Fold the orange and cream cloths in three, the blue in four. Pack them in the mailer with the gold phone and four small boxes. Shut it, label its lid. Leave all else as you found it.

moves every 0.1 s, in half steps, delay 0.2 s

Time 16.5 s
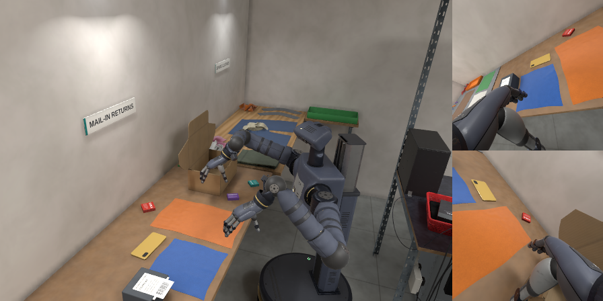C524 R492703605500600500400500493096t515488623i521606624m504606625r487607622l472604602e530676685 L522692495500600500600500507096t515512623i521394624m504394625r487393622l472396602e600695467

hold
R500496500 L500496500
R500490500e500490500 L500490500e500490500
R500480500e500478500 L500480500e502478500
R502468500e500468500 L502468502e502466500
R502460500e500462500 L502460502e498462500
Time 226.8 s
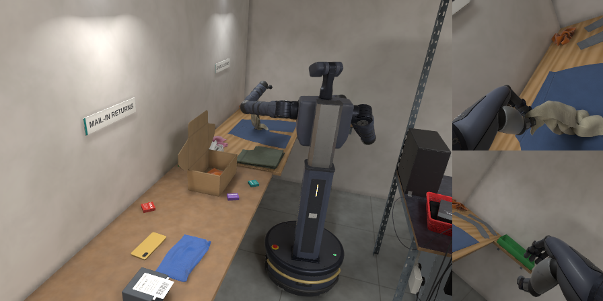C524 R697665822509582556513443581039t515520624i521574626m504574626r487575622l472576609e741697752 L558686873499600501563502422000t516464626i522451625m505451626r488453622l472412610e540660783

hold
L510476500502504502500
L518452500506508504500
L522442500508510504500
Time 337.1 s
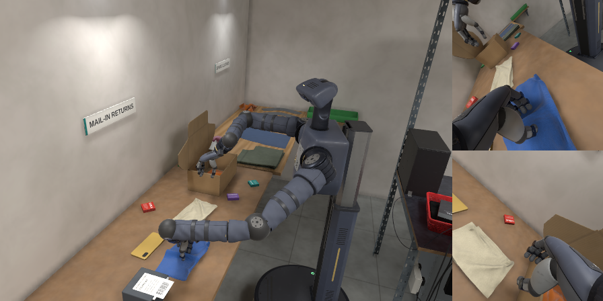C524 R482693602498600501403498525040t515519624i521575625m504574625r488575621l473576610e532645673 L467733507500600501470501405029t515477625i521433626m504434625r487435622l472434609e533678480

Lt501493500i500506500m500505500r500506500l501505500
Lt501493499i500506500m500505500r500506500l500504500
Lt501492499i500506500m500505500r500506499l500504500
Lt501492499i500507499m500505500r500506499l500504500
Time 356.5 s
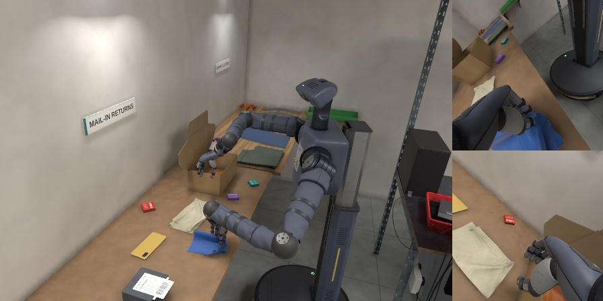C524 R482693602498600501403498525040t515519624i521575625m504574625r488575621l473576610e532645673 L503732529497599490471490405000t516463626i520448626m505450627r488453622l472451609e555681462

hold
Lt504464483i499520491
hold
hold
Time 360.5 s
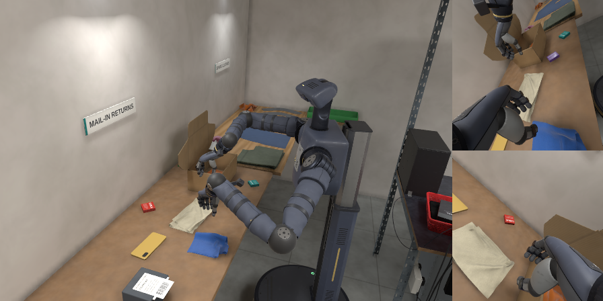C524 R482693602498600501403498525040t515519624i521575625m504574625r488575621l473576610e532645673 L492699537499600501533501405035t515478624i521428626m504428625r487428622l473426609e552674460

hold
B500500499
B500500492
B500500477
R500500502 L500500504 B500500460
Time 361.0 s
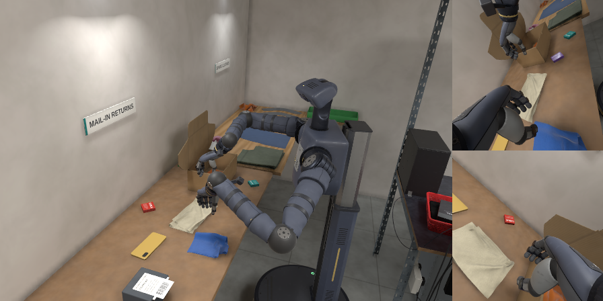C524 R482693602498600501403498525040t515519624i521575625m504574625r488575621l473576610e533645673 L491699538499600502535502406035t515478624i521428626m504428625r487428622l473426609e551674461

R500500506 B500500447
L500498506 B500500437
R502500504 B500500431
B500500429
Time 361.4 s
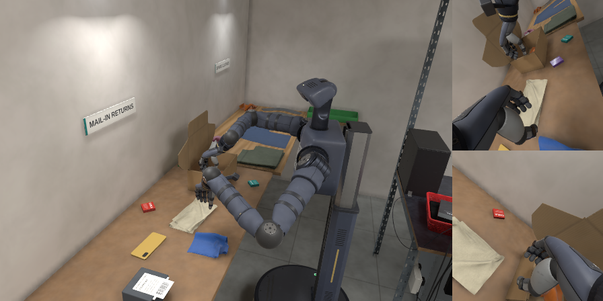C524 R486694619498600501407498537040t515519624i521575625m504574625r488575621l473576610e548645685 L487699554499600502523502403035t515478624i521428626m504428625r487428622l473426609e534674472

B500500433
B500500439
B500500449
B500500462
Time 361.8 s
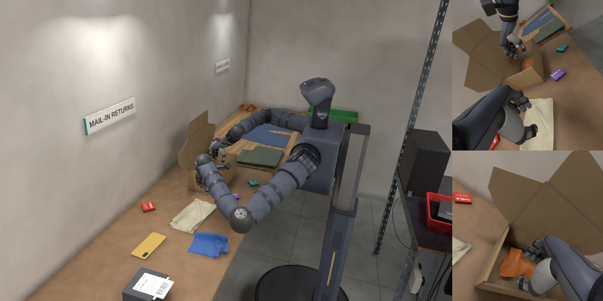C524 R496694643498600501415498553040t515519624i521575625m504574625r488575621l473576610e566645695 L485698579500600502504502400035t515478624i521428626m504428625r487428622l473426609e518674487

R500500496 B500500478
R498500496 L500500496
hold
R498498496
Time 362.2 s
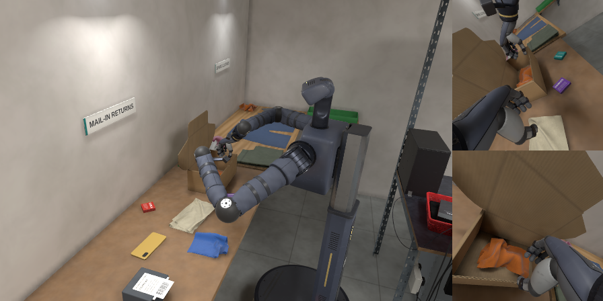C524 R505694657499600501423498563040t515519624i521575625m504574625r488575621l473576610e580645700 L486698595500600502492502400035t515478624i521428626m504428625r487427622l473426609e507674500

hold
L500500500
hold
hold
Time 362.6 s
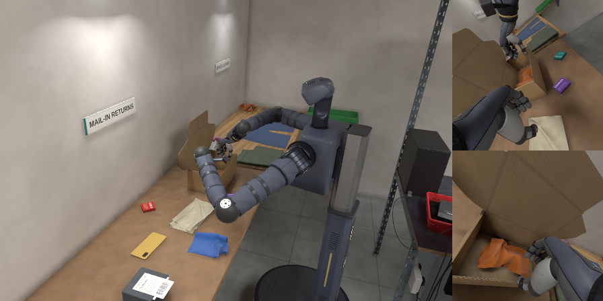C524 R504693656499600501422498563040t515519624i521575625m504574625r488575621l473576610e579645700 L486698594500600502492502400035t515478624i521428626m504428625r487427622l473426609e508674499

R506492524500488500500 L504494524498502500500t500502500i500498500m500498500r500498500l500498500
R511486550500476500500 L509488550494502500500t500504500i500497500m500496500r500497500l500496500
R515482564500472500500 L511484566494502500500i500497500r500497500
R515482564498472500500 L511484564494504502500t500504500i500497500m500497500r500497500l500497500
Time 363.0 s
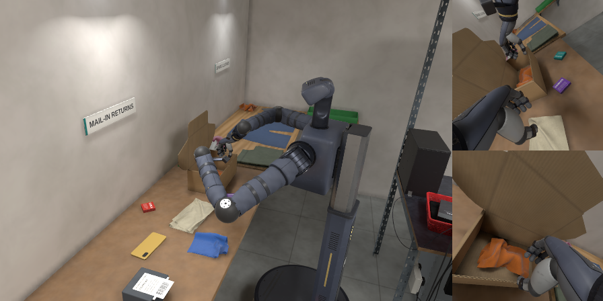C524 R505692659499600502419498558040t515519624i521575625m504574625r488575621l473576610e585644704 L486698597500600501491501400036t515478624i521427626m504428625r487427622l473425609e505675505

R513482558500470500500 L511484560494504502500t500503500i500497500m500497500r500497500l500497500
R513482556500470500500 L509484556494502500500t500503500i500497500m500497500r500497500l500497500
R513482558500472500500e561490527 L509486558494502500500t500503500i500497500m500497500r500497500l500497500e487498538
R513484558500474500500 L509488560494504500500t501503500i500497500m500497500r500497500l500497500e483494566
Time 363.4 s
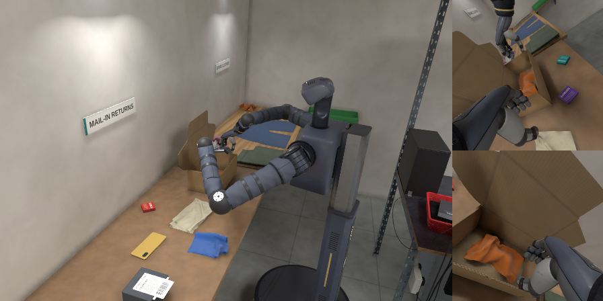C524 R508689671499600501409498542040t515519624i521575625m504574625r488575621l473576610e595643710 L488695609499600497489497401044t514482624i521424626m504424625r487423622l472421609e501676516

R511488550500478502500 L511496562t501503500
R507494540500484500500 L509508560t500503500i500497500m500498500r500497500l500498500
R505494534500488500500 L507512556t500502500
R505494532500490500500 L509514556t500502500m500498500l500498500
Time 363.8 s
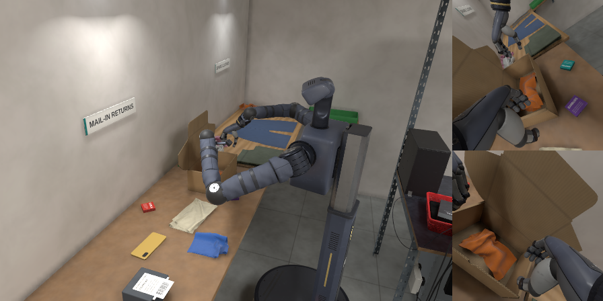C524 R510686683498600501403498523040t515519624i521575625m504574625r488575621l473576610e607643715 L490693622500600493487493401051t515486624i521420626m504420625r487420622l472418609e497675531

R507494534500490500500 L509514556
R507494536500488500500 L509514558t500502500i500498500m500498500r500498500l500498500
R507494536500488500500e520494504 L509514558t500502500e503500528
R507494532500490500500 L509516554e507504546
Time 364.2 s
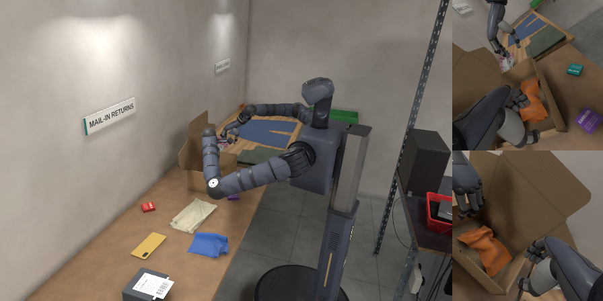C524 R512684691498600501401498514040t515519624i521575625m504574625r488575621l473576610e613643716 L492696636500600493487493401055t515488624i521418626m504418625r487418622l472415609e497676545

R504496518500494500500 L505524532m500499500e511514530
L502534512e508516506
L500540500e508518492
L498540496
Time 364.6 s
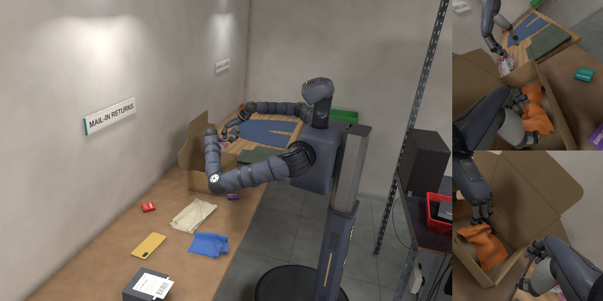C524 R513684697498600500400498507040t515519624i521575625m504574625r488575621l473576610e615642717 L494701645500600493487493401058t515490624i521417626m504417625r487416622l472414609e499678551

L500538498
R500500500 L500538500
L500538500
L502540500
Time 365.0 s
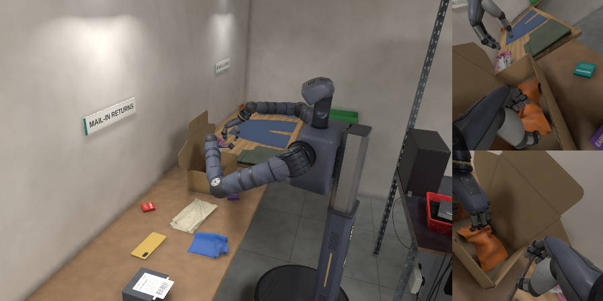C524 R513684697498600500400498507040t515519624i521575625m504574625r488575621l473576610e615642717 L494709645500600493487493401058t515490624i521417626m504417625r487416622l472414609e501682550

L500538500
L500536500
L500522500
hold
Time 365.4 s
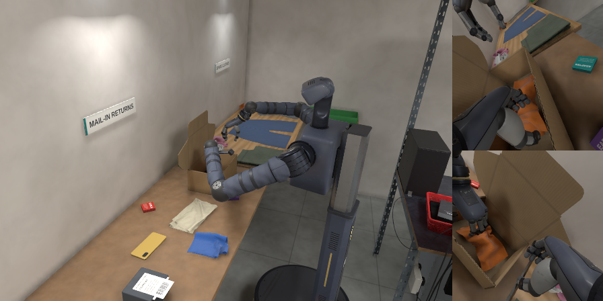C524 R513684697498600500400498507040t515519624i521575625m504574625r488575621l473576610e615642717 L494717645500600493487493401058t515490624i521417626m504417625r487416622l472414609e502685549

hold
hold
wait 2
L500504500
L500510498
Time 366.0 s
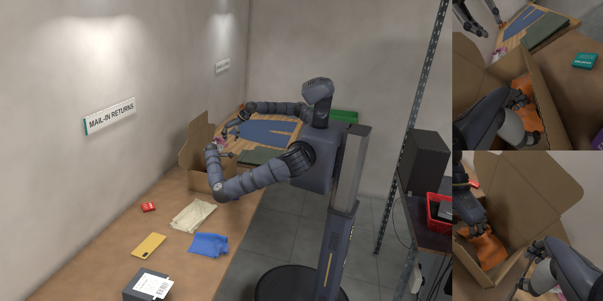C524 R513684697498600500400498507040t515519624i521575625m504574625r488575621l473576610e615642717 L494720645499600493487493401058t515490624i521417626m504417625r487416622l472414609e503686549

L500512498
L500512500
L500512500
L500512500
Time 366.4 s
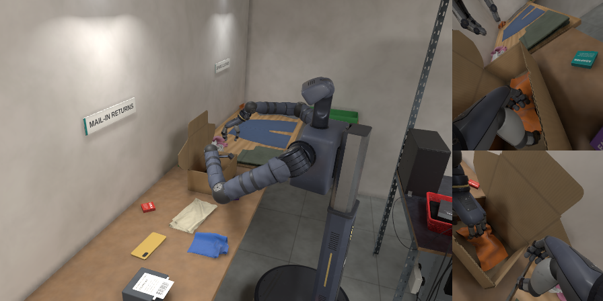C524 R513684697498600500400498507040t515519624i521575625m504574625r488575621l473576610e615642717 L493722645500600493487493401058t515490624i521417626m504417625r487416622l472414609e503686549

L500510500
L500510500
L500512500
L500512498
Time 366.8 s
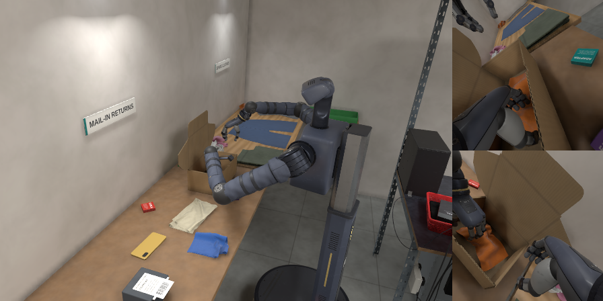C524 R513684697498600500400498507040t515519624i521575625m504574625r488575621l473576610e615642717 L493724645500600493487493401058t515490624i521417626m504417625r487416622l472414609e504688548

L500512498
L500512500
L500510500
L500510500
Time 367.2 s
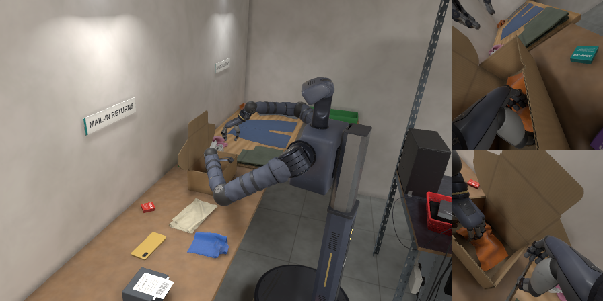C524 R513683697498600500400498507040t515519624i521575625m504574625r488575621l473576610e615642717 L493727645500600493487493401058t515490624i521417626m504417625r487416622l472414609e504689548

L500512498
L500512500
L500510500
L502508500
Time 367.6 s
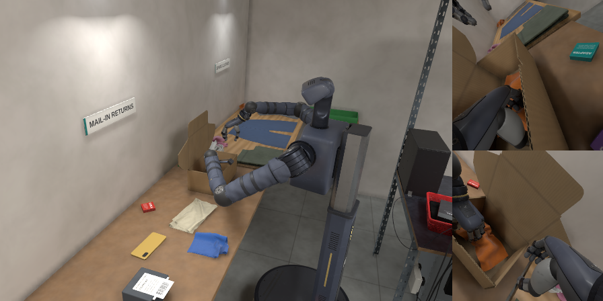C524 R513684697498600500400498507040t515519624i521575625m504574625r488575621l473576610e615642717 L493729645500600493487493401058t515490624i521417626m504417625r487416622l472414609e505689548

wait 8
Lt500498500i500501500m500502500r500502500l500502500
Lt500495500i500504500m500505500r500505500l500506500
hold
Lt500495500i500504500m500505500r500505500l500505500
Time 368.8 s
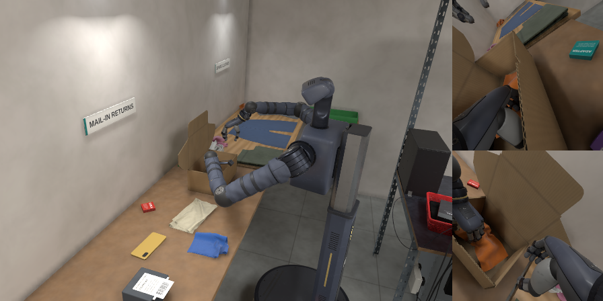C524 R513684697498600500400498507040t515519624i521575625m504574625r488575621l473576610e615642717 L494731645499600493487493401057t515489624i521417626m504417625r487417622l472415609e505690548

Lt500496500i500505500m500505500r500505500l500506500
Lt500496500i500505500m500505500r500505500l500506500
Lt500496500i500506500m500505500r500505500l500505500
Lt500496500i500506500m500505500r500505500l500505500
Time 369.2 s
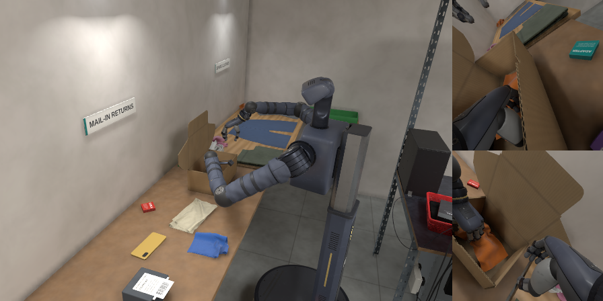C524 R513684697498600500400498507040t515519624i521575625m504574625r488575621l473576610e615642717 L494731645500600493487493401047t515484624i521422626m504423625r487422622l472422609e505690548

Lt500496500i500506500m500505500r500505500l500505500
Lt500496500i500507500m500505500r500505500l500505500
Lt500496500i500507500m500505500r500505500l500505500
Lt500496500i500507500m500505500r500505500l500505500
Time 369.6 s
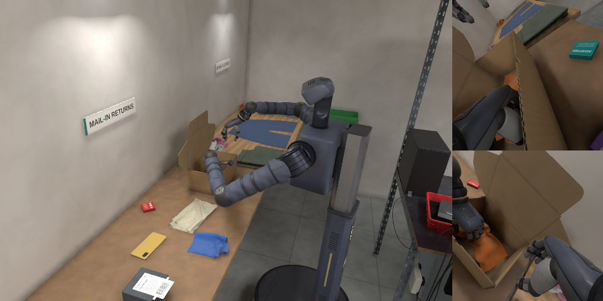C524 R513684697498600500400498507040t515519624i521575625m504574625r488575621l473576610e615642717 L494731645500600493487493401036t515479624i521429626m504429625r487429622l472429609e505690548

Lt500495500i500507500m500505500r500505500l501505500
Lt500495500i500507500m500505500r500505500l501505500
Lt500495500i500507500m500505500r500505500l500505500
Lt500495500i500507500m500505500r500506500l500505500
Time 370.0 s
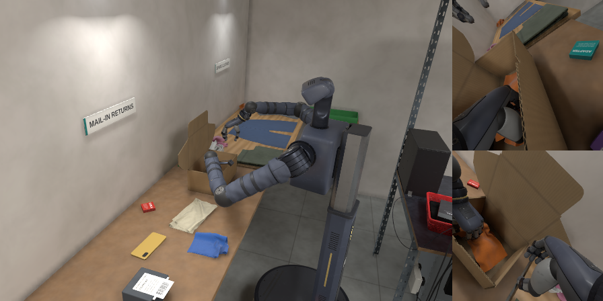C524 R513684697498600500400498507040t515519624i521575625m504574625r488575621l473576610e615642717 L494731645500600493487493401022t515474624i521438626m504436625r487435622l472435609e505690548

Lt500495500i500507499m500505500r500506500l500505500
Lt500495500i500508499m500505500r500506500l500505500
Lt499495500i500507499m500506500r501506500l500505500
Lt499495500i500505499m500506500r501506500l500505500
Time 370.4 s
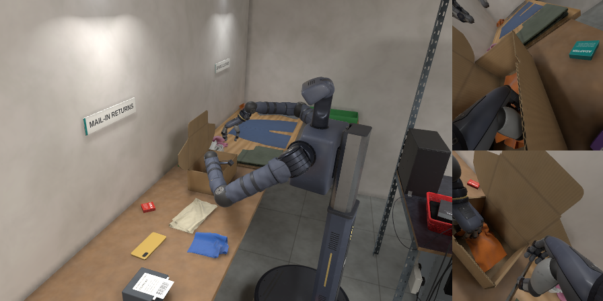C524 R513684697498600500400498507040t515519624i521575625m504574625r488575621l473576610e615642717 L494731645500600493487493401009t516468625i521447626m504442626r487442622l472442609e505690548

Lt500494500i500504499m500506500r500506500l500505500
Lt500493500m500506500r500506499l500505500
Lt500492499m500506499r500505499l500504500
Lt501488496i499506498m500504498
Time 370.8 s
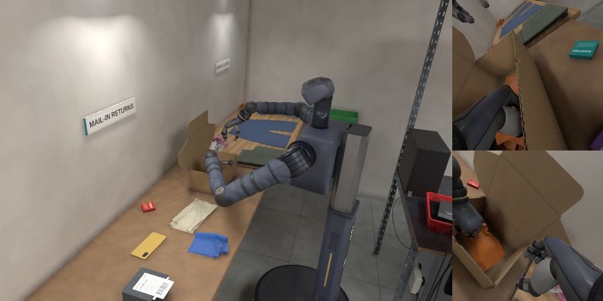C524 R513684697498600500400498507040t515519624i521575625m504574625r488575621l473576610e615642717 L494731645499600493487493401002t515466625i521450625m504448626r488448622l472447609e505690548

Lt502476490i498514494m501507496r500502500
Lt504466484i497520491m501509494
Lt504465484m501510495
hold
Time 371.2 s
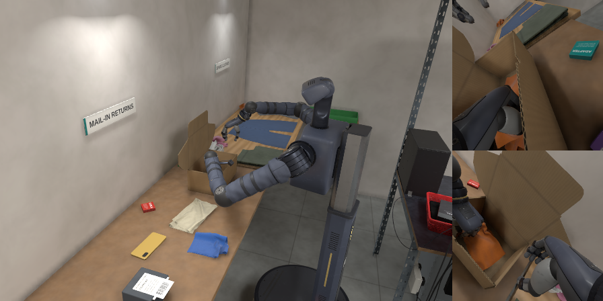C524 R513684697498600500400498507040t515519624i521575625m504574625r488575621l473576610e615642717 L494731645499600493487493401000t515464625i522450626m504450626r488453621l472451609e505690548

hold
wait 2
L498492500
L498482500
L498476500
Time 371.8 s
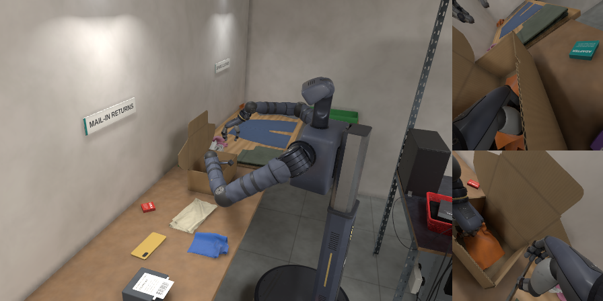C524 R513684697498600500400498507040t515519624i521575625m504574625r488575621l473576610e615642717 L494731645499600493487493401000t514463625i521450626m504451626r487453622l472451609e505690548

L498478500
L498478500
L498476500500498502500
L494474500502492502500
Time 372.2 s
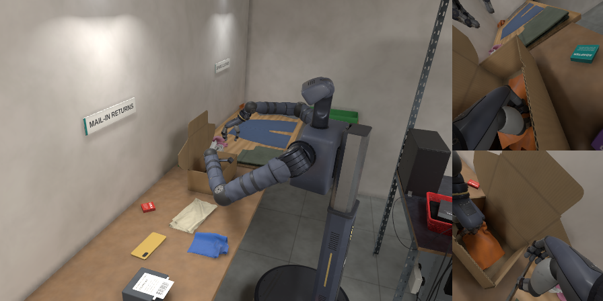C524 R513684697498600500400498507040t515519624i521575625m504574625r488575621l473576610e615642717 L493727645500600493487493401000t514463625i521450626m504451626r487453622l472451609e504688548

L490472498502486500500
L488468498502482500500
L486468498504482500500
L488468498504482500500
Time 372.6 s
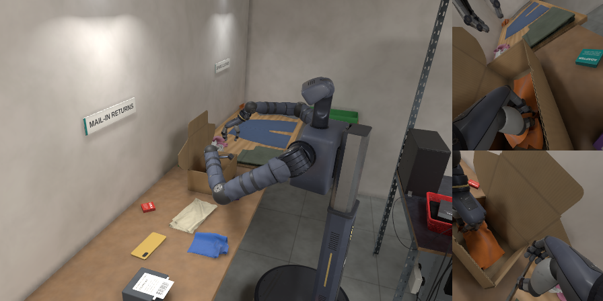C524 R513684697498600500400498507040t515519624i521575625m504574625r488575621l473576610e615642717 L492721645499600494493494400000t514463625i521450626m504451626r487453622l472451609e503687548

L488470498502482500500
L488470498502482502500
L488470498504482502500
L488470496504482500500
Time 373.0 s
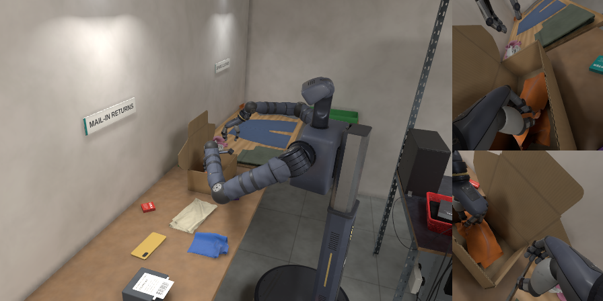C524 R513684697498600500400498507040t515519624i521575625m504574625r488575621l473576610e615642717 L489713645500600496508496400000t514463625i521450626m504451626r487453622l472451609e502685547

L488468496504484500500
L488468498502484500500
L488470498502484500500
L494482500502490500500
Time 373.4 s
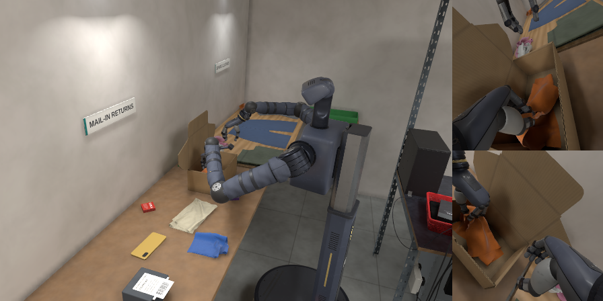C524 R513684697498600500400498507040t515519624i521575625m504574625r488575621l473576610e615642717 L486707644500600499521499402000t514463625i521450626m504451626r487453622l472451609e501683546

hold
hold
hold
hold
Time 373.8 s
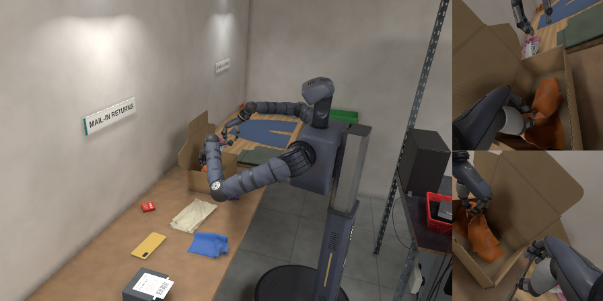C524 R513684697498600500400498507040t515519624i521575625m504574625r488575621l473576610e615642717 L485704644500600500527500404000t514463625i521450626m504451626r487453622l472451609e500682546

R506496500492504502500l500501500 L502482500502492502500
R510490500484510502500m500501500 L502462500504486504500
R512488500480512502500 L504450500506484504500
R514488500480512502500t500499500i500501500r500501500 L504452500506484502500e490482502
R512488498480510504500 L504454500506486502500
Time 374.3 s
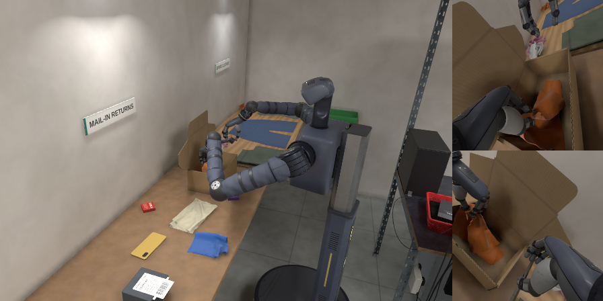C524 R514682696497600491401498513041t515519624i521575625m504575625r488575621l473577610e618643717 L485697644498600503535503406000t514463625i521450626m504451626r487453622l472451609e500681547

R512488500480510504500l500501500 L502454500504486502500
R512488500480512502500 L502452500504484502500
R512490500482512502500t500499500m500501500r500501500 L504452502506484504500
R512490498482510502500 L504454502506484504500
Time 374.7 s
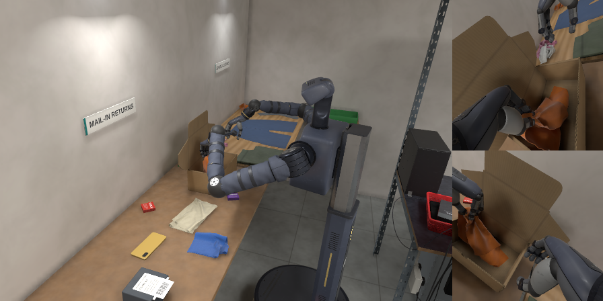C524 R516680696493597478402497521042t515518624i521575625m504575625r488576621l473578610e621644718 L485688644496600506544507410000t514463625i521450626m504451626r487453622l472451609e498678547

R512490498480510502500i500501500l500501500 L504456500504484502500
R512488498480512504500 L504454500504486502500
R512490496482512504500 L504452500506486504500
R508492488482512504500 L504452498506484506500
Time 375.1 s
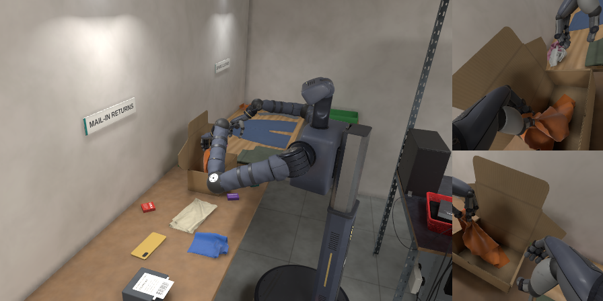C524 R519677694488592464405499530043t515518624i521576625m504576625r488577621l473579610e627645718 L486677645493599509555512417000t514463625i521450626m504451626r487453622l472451609e497674551

R504492476482514506500 L502452496506482506500
R499492470484516508500 L502450494506480506500
R499494468486516510500 L502450494506480508500
R499494468484514510500 L504450494506480508500
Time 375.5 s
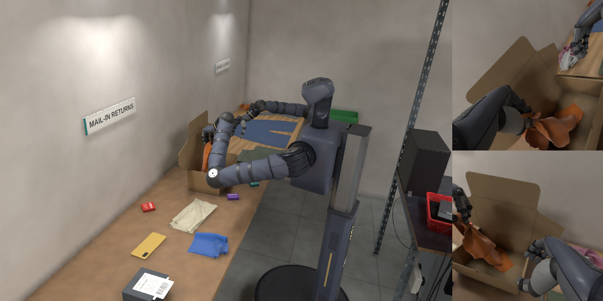C524 R520675691481587455408499539043t515518624i521576625m504576625r488577621l473579610e630646718 L487668644488598513563517425000t514463625i521450626m504451626r487453622l472451609e496671553

R499494470484514508500 L504450496506482506500
R499494470484516508500 L502450496506482506500
R499494470484516508500e508498500 L502452496504480508500
R501494470484514508500 L502452496504480508500
